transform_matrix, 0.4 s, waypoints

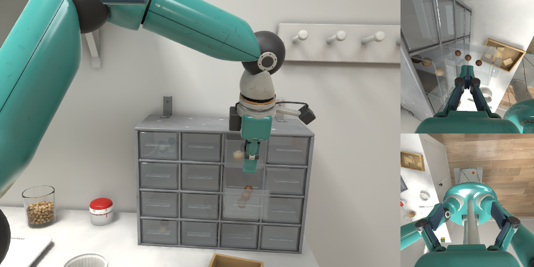R 304 15 492, 0 0 -100, 0 -100 0, 96. L 425 509 248, 0 34 -94, 0 -94 -34, 0. Camera 357 -115 468, -5 97 -25, 100 6 2
right matrix: 1.000 0.001 -0.001 0.304 0.001 -1.000 -0.001 0.015 -0.001 0.001 -1.000 0.492; gripper: 0.096
left matrix: 1.000 0.003 -0.002 0.425 0.003 -0.941 0.338 0.509 -0.001 -0.338 -0.941 0.248; gripper: 0.000

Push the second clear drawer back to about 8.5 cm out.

right matrix: 1.000 0.001 0.000 0.304 0.001 -1.000 0.000 0.014 0.000 0.000 -1.000 0.492
left matrix: 1.000 0.003 -0.001 0.425 0.003 -0.944 0.331 0.423 0.000 -0.331 -0.944 0.226
